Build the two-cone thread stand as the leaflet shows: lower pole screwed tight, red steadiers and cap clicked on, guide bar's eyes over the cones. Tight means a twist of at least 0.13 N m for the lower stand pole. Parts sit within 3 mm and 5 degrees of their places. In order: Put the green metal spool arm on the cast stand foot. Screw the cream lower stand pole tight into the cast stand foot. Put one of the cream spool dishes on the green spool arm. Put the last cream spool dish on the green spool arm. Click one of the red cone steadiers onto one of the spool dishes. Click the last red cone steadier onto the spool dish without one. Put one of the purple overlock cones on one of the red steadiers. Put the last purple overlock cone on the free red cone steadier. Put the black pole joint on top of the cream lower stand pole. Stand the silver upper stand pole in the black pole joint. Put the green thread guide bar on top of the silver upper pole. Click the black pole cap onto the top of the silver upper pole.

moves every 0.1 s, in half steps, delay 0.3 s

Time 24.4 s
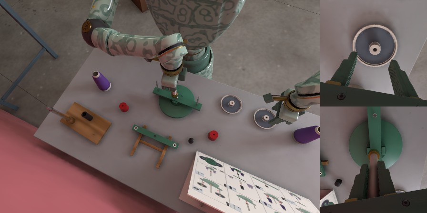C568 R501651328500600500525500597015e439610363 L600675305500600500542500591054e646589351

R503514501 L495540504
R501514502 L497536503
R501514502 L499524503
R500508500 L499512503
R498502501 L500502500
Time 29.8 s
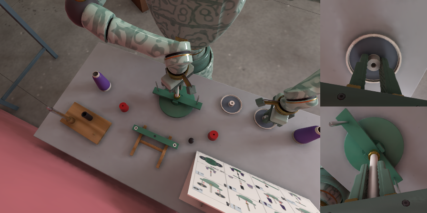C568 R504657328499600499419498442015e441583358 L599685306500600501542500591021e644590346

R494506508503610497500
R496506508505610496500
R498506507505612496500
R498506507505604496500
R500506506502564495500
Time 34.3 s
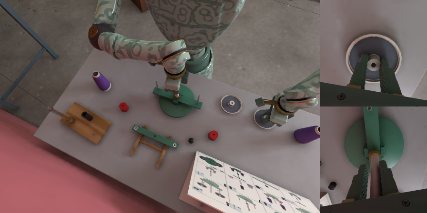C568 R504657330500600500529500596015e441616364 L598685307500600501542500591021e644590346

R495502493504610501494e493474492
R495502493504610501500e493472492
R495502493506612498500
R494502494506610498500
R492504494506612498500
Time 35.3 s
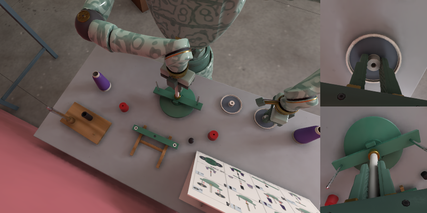C568 R505657329499600499584500445015e439600360 L599685307500600501542500591021e644590346

R489506500504610499500
R489506500504610499500
R489506500504610499500
R490506501506610498500
R488506502504610499500
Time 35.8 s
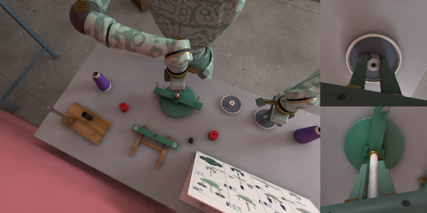C568 R505657329500600499485499401015e439591359 L599685306500600501542500591021e644590346

R489506504504608499500
R491506505504608499500
R492506507504608499500
R492506507504610499500
R491504505504610499500
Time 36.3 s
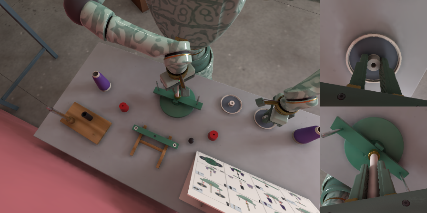C568 R504657328500600499407499463015e441582358 L599685306500600501542500591021e644590346

R493504505504608499500
R493504505503610497500
R493504505503602497500
R494504502501562497500
R494504502501522497500
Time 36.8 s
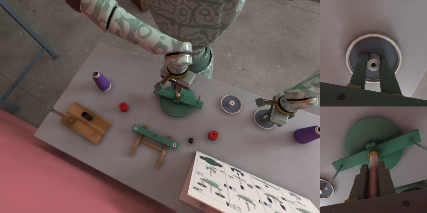C568 R504657329499600500421499561015e446572358 L598685306500600501542500591021e644590346

hold
hold
R496500501501482497515
R498498501499458498500
R500498500499428496500
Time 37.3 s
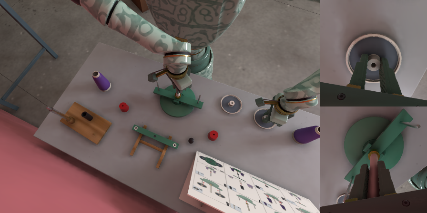C568 R504657329499600500449500586015e448567359 L598685306500600501542500591021e644590346

R500498500497404497500
R500498500497394499500
R500498500497392499500
R500500500497392499500
R498500501496392499500
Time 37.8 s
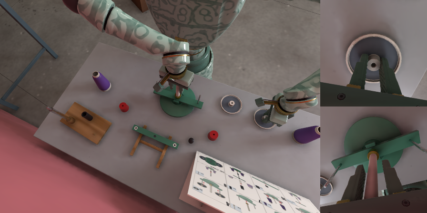C568 R503657329500600500409500541030e444572358 L598685306500600501542500591021e644590346

R500500500496392499500
R500500500496392499500
R498500501497394499500
R498500501498394501500
R500500500496392499500
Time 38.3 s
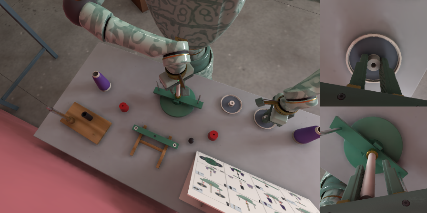C568 R504657329501600500419500442030e440583358 L598685306500600501542500591021e644590346

R500498500496392499500
R499498503496394499500
R501500502496392499500e498538505
R500500500497392499500
R500500500498394501500
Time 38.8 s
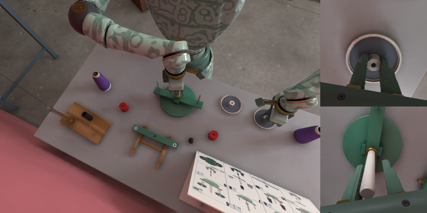C568 R504657329500600500508500400030e438592359 L598685306500600501542500591021e644590346

R500500500496394499500
R500500500496392499500
R498500501496392499500
R498500501496392499500e505536507
R498498501496394499500
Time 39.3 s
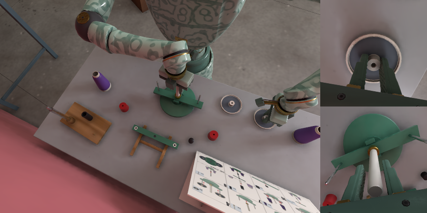C568 R504657329500600500585500447030e438601360 L598685306500600501542500591021e644590346

R498500501496392499500
R496500501496392499500
R496500501497394499500e508534510
R496500499497392499500
R496500499496398499500
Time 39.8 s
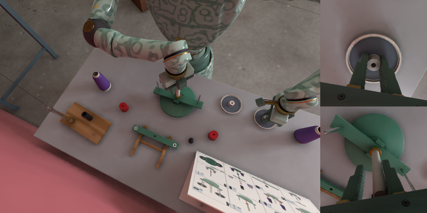C568 R504657329500600500583500555031e440609362 L599685306500600501542500591021e644590346

R497500499497438499500
R500500500500480500500
hold
R501498502500500500500
R501498502500504500479
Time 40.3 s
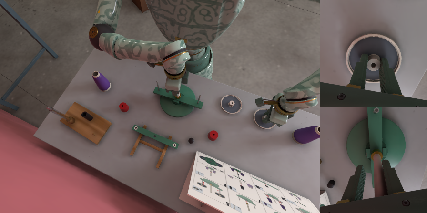C568 R503657329500600500520500598030e442617364 L598685306500600501542500591021e644590346

R500500500500520500500
R496502495500542500500
R497500492503572501500e496484495
R497500492504598501500
R495502491504608501493
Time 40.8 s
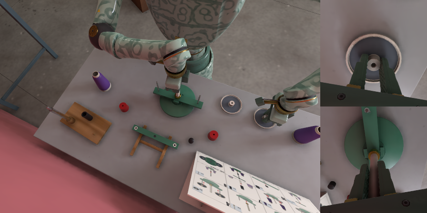C568 R504657330501600500524500597015e441616364 L598685307500600500542500591021e644590346

R495502491504610501500
R493502492504612501500
R491504493504612501500
R491504493504610501500e495474493
R491506493507612502500e496476495
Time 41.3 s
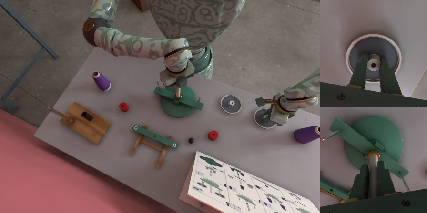C568 R505656330501600499594500535015e440609362 L599685307500600501542500591021e644590346

R489506493504610501500e494474496
R487506494504610501500e493474498
R487508494504610501500
R488508496504612501500
R488508496504612501500
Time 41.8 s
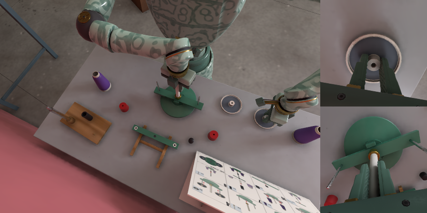C568 R505656330500600499584500446015e439600360 L599685307500600501542500591021e644590346

R489508498504610501500
R487508498504608499500
R487508500504610499500
R487508500504610499500
R488508502504610501500
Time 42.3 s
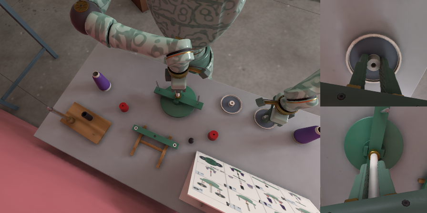C568 R506656329499600500496500400015e440591359 L599685306500600501542500591021e644590346

R489508504503610501500
R489508506503610501500
R489508506504610499500
R489508506504610499500
R492508507503610501500
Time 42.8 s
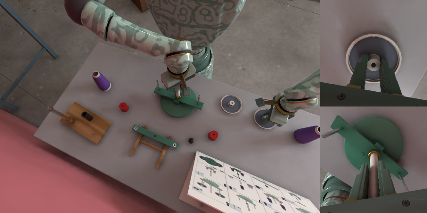C568 R505656328500600500412500452015e442582358 L599685306500600501542499591021e644590346

R494506508503610501500
R494506508503608501500e511470502
R494506508503600501500e508474504
R494504508500562500500
hold
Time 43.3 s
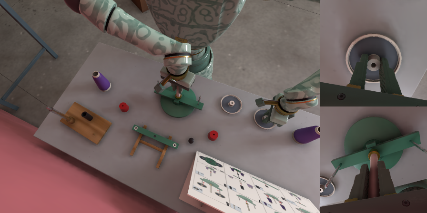C568 R504657328500600501420500560015e445572358 L598685306500600501542499591021e644590346

R496502508500504500500
hold
hold
R498500505498480501515
R499498503498458501500
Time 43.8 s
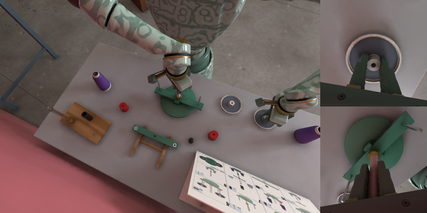C568 R504657328500600501448500586015e447568358 L598685306500600501542499591021e644590346

R499498503497428499500
R500498500495404498500
R499498498496396499500
R497498499496394499500
R500500500497392499500
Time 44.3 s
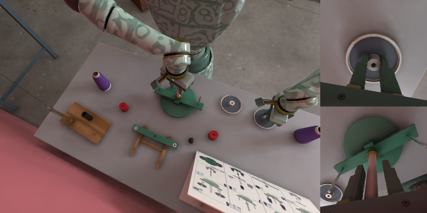C568 R504656328500600501418500557030e445572358 L598685307500600501542500591021e644590346

R500500500497392499500
R498500501496394499500
R496500501496394499500
R496500501496392499500
R497500499496392499500
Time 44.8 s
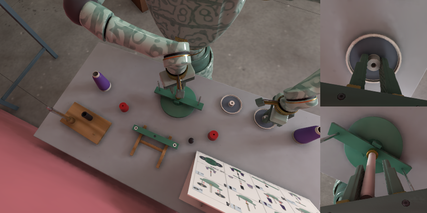C568 R504656328501600501409501459031e441582358 L598685306500600501542499591021e644590346

R500500500497392499500
R500498500498392501500
R500498500496394499500
R501500502496394499500
R499500503496392499500
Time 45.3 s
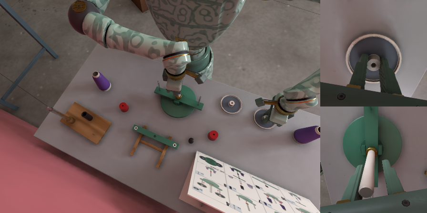C568 R504657328501600500478501402030e439591359 L598685306500600501542499591021e644590346

R500500500497392499500
R500500500497392499500
R500500500496394499500e505536507
R498500501496392499500
R498500501496392499500
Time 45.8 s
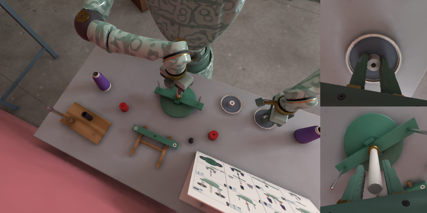C568 R504656328501600501580500439030e439599360 L598685306500600501542500591021e644590346

R498500501496394499500
R496500501496392499500e505534509
R494500502496392499500
R494500500496392499500
R493500498496392499500e506534511
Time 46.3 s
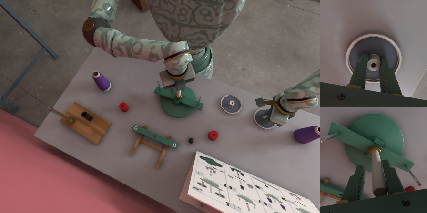C568 R505656328500600501593500537031e440608362 L599685306500600501542500591021e644590346

R495500498497400499500
R496500499499438498500
hold
R501500502500498500500
hold
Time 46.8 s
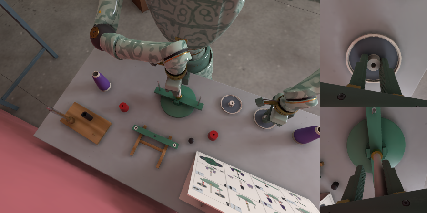C568 R504656328500600500527500596030e443616364 L598685306500600501542499591021e644590346

R500498500500504500479
R500498500500520500500
R495502493501542502500
R501500496502572499500
R500500494503598501494e493476492
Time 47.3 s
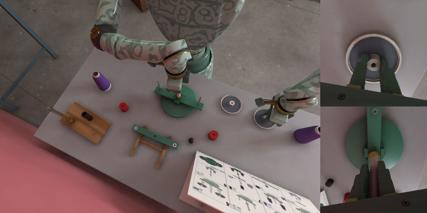C568 R504656329500600500521500598015e443617364 L598685307500600500542500591021e644590346

R499500492504608501500
R497500492504610501500
R495502493504610501500
R495504491504610501500
R491504493504612501500e494476496
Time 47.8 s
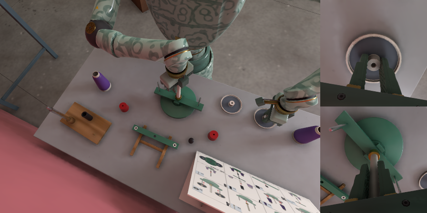C568 R505656329501600500584500554015e441612363 L598685307500600500542500591021e644590346

R491504493504612501500
R491506493504612501500
R489506493504610501500
R488508496504610501500
R486508496504610501500
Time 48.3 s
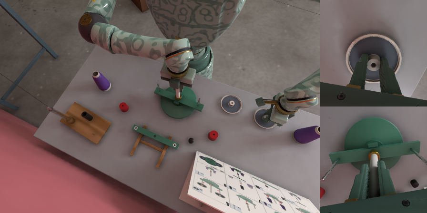C568 R506656329500600500594500465015e440603360 L599685307500600501542500591021e644590346

R486508496504610501500
R487508498504610501500
R485510499504610501500e497478499
R485510501507610502500e498478501
R485510501507610502500
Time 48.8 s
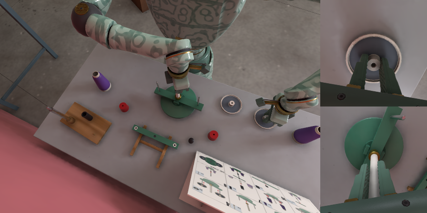C568 R506655328501600499507499400015e440593359 L599685306500600501542500591021e644590346

R487510505505610502500
R487508507504610501500
R488508508504608501500
R490508508504608501500
R490508508504610501500
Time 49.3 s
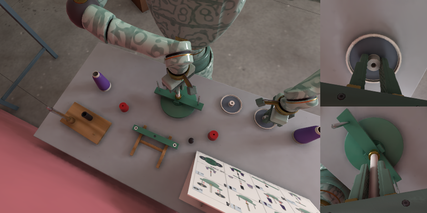C568 R505656327500600499417500444015e441585358 L599685306500600501542499591021e644590346

R492508507504608501500
R493506509503608501500
R495506510503608501500
R495504510503600501500
R497504510500564500500
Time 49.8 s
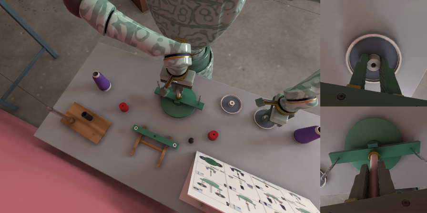C568 R505656327500600500405500533015e444575358 L598685306500600501542499591021e644590346

R497502510
hold
R498502507500500500500
hold
hold
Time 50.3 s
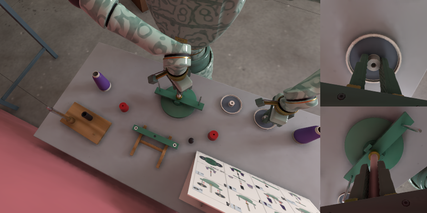C568 R504656327500600500448500586015e448568358 L598685306500600501542499591021e643590346

R498500505497480499515
R499498503497456499500
R499496503497426499500
R500496500497402499500
R500500500497392499500
R500500500496390499500
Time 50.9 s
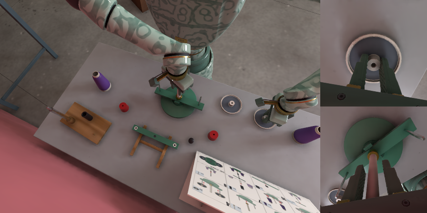C568 R504656328500600500430500571030e447570358 L598685307500600501542500591021e644590346

R500500500496390499500
R498500501496390499500
R496500501497390499500
R496500501497390499500
R496500499496388499500
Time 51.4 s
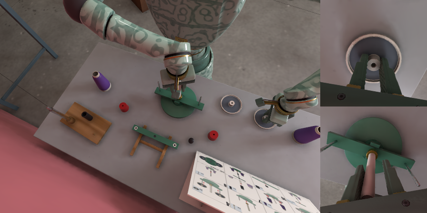C568 R505656327500600500403500476031e442580358 L598685306500600501542500591021e644590346

R496500499496390499500
R496500499497390499500
R498500501497390499500
R501498502497390499500
R501498502496390499500
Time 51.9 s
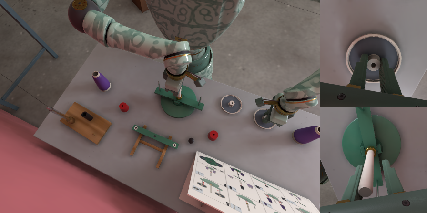C568 R504656328500600500464500407030e440589359 L598685306500600501542500591021e644590346

R500500500496390499500e499540504
R500500500496390499500
R500500500497390499500
R500498500497388499500
R500500500496390499500
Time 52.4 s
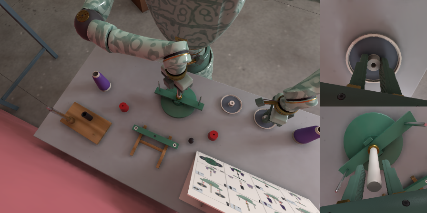C568 R504656328500600500571500430030e439599360 L598685306500600501542499591021e644590346

R497500503496398499500
R495500504498436501500
R494500502498478501500
Re496512506
hold
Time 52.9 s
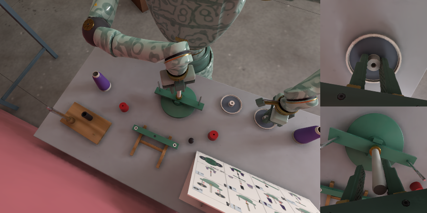C568 R505656328500600501598500521031e441607361 L599685306500600501542500591021e644590346

hold
R494500500499520498478
R494500500501544497500
R489504498502574499500
R491504499502598499500
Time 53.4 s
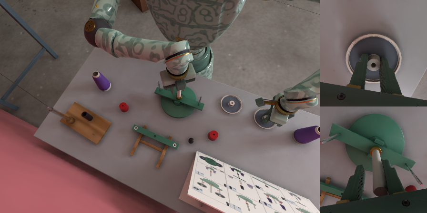C568 R505656328500600500597500524027e441609361 L599685306500600501542499591021e644590346

R493504498504608499494
R493504498504608499500
R493502498503610497500
R493502498503610497500e489478500
R492502496503610497500
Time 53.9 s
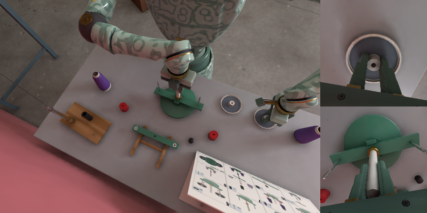C568 R505656328499600500585501447015e440602360 L599685307500600501542500591021e644590346

R492502496501610497500
R492502496504612499500
R492502496504610499500
R492502494504610499500
R492502494506610498500
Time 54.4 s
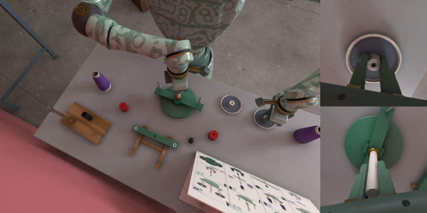C568 R505656328500600500499500400015e440594359 L598685307500600501542500591021e644590346

R494504494506610500500
R494504496506608500500
R492504496506594498500e503480501
R492506494506576498500
R494506494506568498500
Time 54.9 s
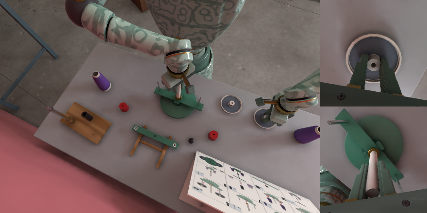C568 R505656328499600499415499448015e441584358 L598685307500600500542500591021e644590346

R494506494506566498500
R492506494505566496500
R492506494505568496500
R492506494503568497500
R492506494503566497500
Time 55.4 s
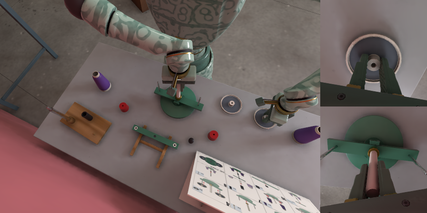C568 R505656328499600499401499513015e444577358 L599685307500600501542500591021e643590346

R492506494503566497500
R490506495503566497500
R490506495501566497500
R488506496501562497500
R488506496501540497500
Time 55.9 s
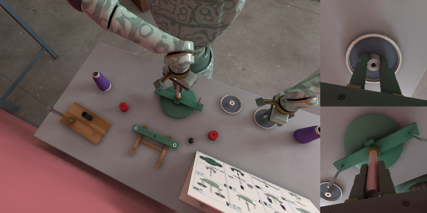C568 R506656328499600500426499568015e447571358 L599685307500600501542500591021e644590346

hold
hold
R491502499499484498515
R496496499499460498500
R502494499499428496500
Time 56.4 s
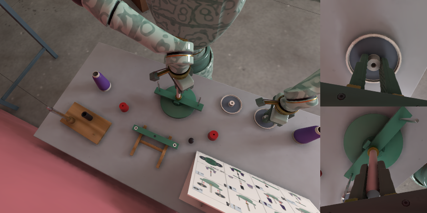C568 R506656328500600500454500589015e449567358 L599685307500600501542499591021e644590346

R503496501497402499500
R500498500497392499500
R500500500497390499500
R499500498497390499500
R500498500496388499500
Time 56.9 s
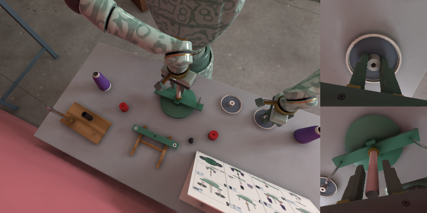C568 R505655328500600500411500545030e445573358 L598685306500600501542500591021e643590346

R498498501496388499500
R498500501497396499500
R500500500498436501500
hold
R501500502500498500500
